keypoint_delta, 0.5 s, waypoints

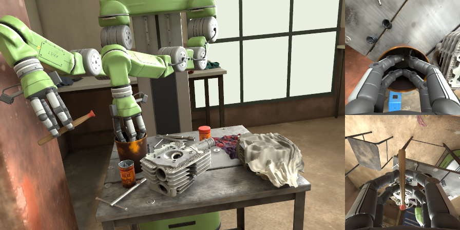R -295 200 617, 37 91 -16, -27 27 93, 7, tips 19 -12 146, 18 12 146, -18 11 145, -18 -12 145. L -156 310 753, 5 100 -2, 73 -5 -68, 0, tips 19 9 146, 18 -7 147, -18 -5 146, -18 6 145. Base. Camera 398, -3 29 96, 100 9 0

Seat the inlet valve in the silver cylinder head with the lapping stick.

R500500500499502506502498493t500526485i499464476m499466479r499535478 L509500496484502522474498496t500489495i500517492m500514493r500486493 B500500500
